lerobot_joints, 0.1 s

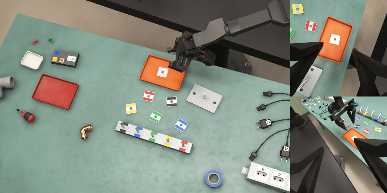R joints 59 -36 137 8 26 168, 220 -182 261, 36 72 -59, 90 -44 2, 66. L joints 55 33 72 15 50 147, 369 -38 124, 9 -47 -88, -99 -16 -2, 66. Camera 955 300 1540, -27 -25 -93, -41 90 -12
{"right_j1.pos": 58.6, "right_j2.pos": -36.2, "right_j3.pos": 136.8, "right_j4.pos": 8.3, "right_j5.pos": 26.1, "right_j6.pos": 168.1, "right_grip.pos": 100, "left_j1.pos": 54.8, "left_j2.pos": 33.1, "left_j3.pos": 71.7, "left_j4.pos": 14.9, "left_j5.pos": 49.7, "left_j6.pos": 146.9, "left_grip.pos": 100}

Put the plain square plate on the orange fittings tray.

{"done": true}
